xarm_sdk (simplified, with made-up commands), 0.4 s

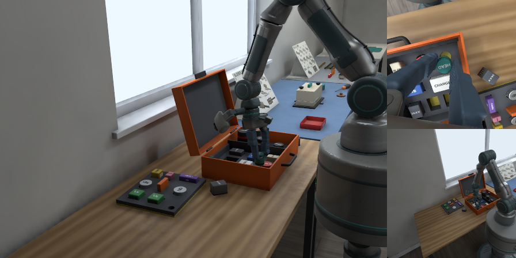R 387 72 117, -21 9 -97, 37 93 0, 30. Base. Camera -247 1276 685, 58 -75 -32, -80 -60 -3
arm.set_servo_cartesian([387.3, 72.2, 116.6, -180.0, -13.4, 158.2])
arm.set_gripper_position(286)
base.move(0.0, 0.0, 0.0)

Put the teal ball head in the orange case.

arm.set_servo_cartesian([380.9, 73.9, 77.3, -180.2, -13.4, 158.2])
arm.set_gripper_position(3)
base.move(0.0, 0.2, 0.0)
